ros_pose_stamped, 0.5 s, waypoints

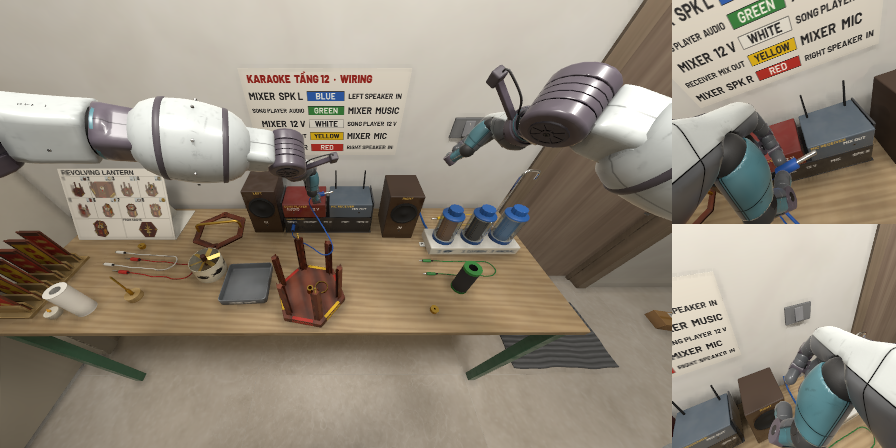R 644 -292 464, 36 44 -82, 77 -64 -1, 15, tips 24 34 133, 26 82 135, 8 55 93. L 697 62 292, 3 -19 -98, -99 -17 0, 0, tips 25 -42 132, 27 -70 135, 9 -55 79. Base. Head 0 45. Camera 120 0 743, 71 0 -71, 0 -100 0
right_pose: {position: {x: 0.6437, y: -0.2921, z: 0.4639}, orientation: {x: -0.865, y: -0.403, z: -0.270, w: 0.129}}
right_gripper: {position: 0.0146}
right_thumb: {thumb_x: 0.0243, thumb_y: 0.0335, thumb_z: 0.1335}
right_index: {index_x: 0.0259, index_y: 0.0824, index_z: 0.1352}
right_middle: {middle_x: 0.0084, middle_y: 0.0546, middle_z: 0.0928}
left_pose: {position: {x: 0.6973, y: 0.0625, z: 0.2918}, orientation: {x: 0.760, y: -0.642, z: 0.073, w: 0.065}}
left_gripper: {position: 0.0000}
left_thumb: {thumb_x: 0.0254, thumb_y: -0.0420, thumb_z: 0.1324}
left_index: {index_x: 0.0273, index_y: -0.0697, index_z: 0.1349}
left_middle: {middle_x: 0.0089, middle_y: -0.0549, middle_z: 0.0789}
base: {forward: 0.0000, left: 0.0000, turn_left: 0.000}
head: {pan: -0.001, tilt: 0.784}

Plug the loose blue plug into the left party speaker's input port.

right_pose: {position: {x: 0.6437, y: -0.2921, z: 0.4637}, orientation: {x: -0.865, y: -0.403, z: -0.270, w: 0.129}}
right_gripper: {position: 0.0148}
right_index: {index_x: 0.0260, index_y: 0.0825, index_z: 0.1352}
right_middle: {middle_x: 0.0084, middle_y: 0.0547, middle_z: 0.0932}
left_pose: {position: {x: 0.5765, y: 0.0241, z: 0.3489}, orientation: {x: 0.606, y: -0.790, z: 0.056, w: 0.080}}
left_thumb: {thumb_x: 0.0270, thumb_y: -0.0562, thumb_z: 0.1262}
left_index: {index_x: 0.0295, index_y: -0.0561, index_z: 0.1271}
left_middle: {middle_x: 0.0089, middle_y: -0.0549, middle_z: 0.0788}
base: {forward: -0.0001, left: 0.0000, turn_left: 0.000}
head: {pan: -0.002, tilt: 0.784}
